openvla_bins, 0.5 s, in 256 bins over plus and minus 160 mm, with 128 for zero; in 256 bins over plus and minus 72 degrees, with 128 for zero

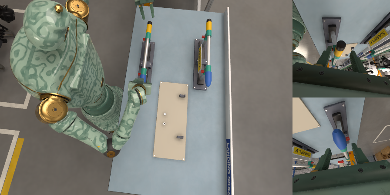R -24 -86 926, 8 -41 91, -99 -11 3, 57. L 12 -497 1049, 23 82 53, 92 -1 -38, 51. Base. Camera 1933, 0 -28 -96

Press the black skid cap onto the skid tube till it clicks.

116 135 83 128 128 127 131 109 114 91 128 128 128 117 128 128 128
